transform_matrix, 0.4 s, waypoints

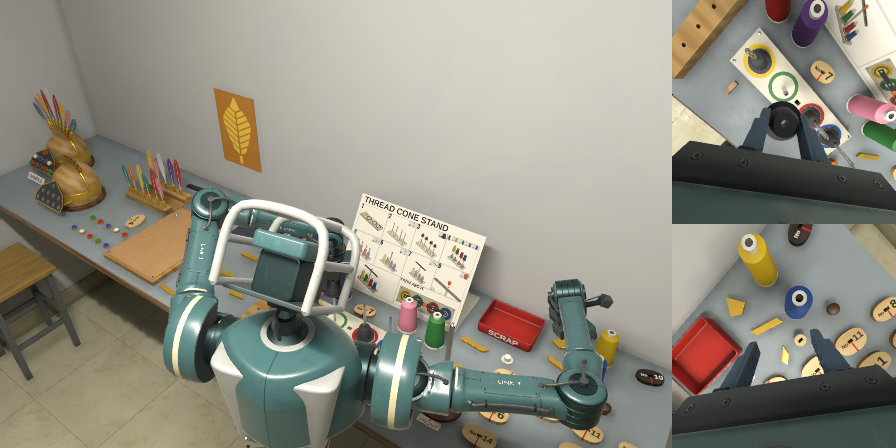R 425 -597 151, 20 -28 -94, -79 -61 2, 68. L 445 34 192, 17 5 -98, 24 -97 -1, 36. Base. Camera -644 -302 1204, 78 23 -58, 27 -96 -2
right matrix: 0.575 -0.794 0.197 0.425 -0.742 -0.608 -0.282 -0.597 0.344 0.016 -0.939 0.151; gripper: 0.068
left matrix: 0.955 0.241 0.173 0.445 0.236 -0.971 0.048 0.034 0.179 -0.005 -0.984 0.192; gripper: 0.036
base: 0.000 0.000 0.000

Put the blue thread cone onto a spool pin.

right matrix: 0.575 -0.793 0.200 0.432 -0.743 -0.609 -0.279 -0.664 0.343 0.012 -0.939 0.144
left matrix: 0.955 0.241 0.172 0.445 0.236 -0.971 0.049 0.035 0.179 -0.006 -0.984 0.192; gripper: 0.001
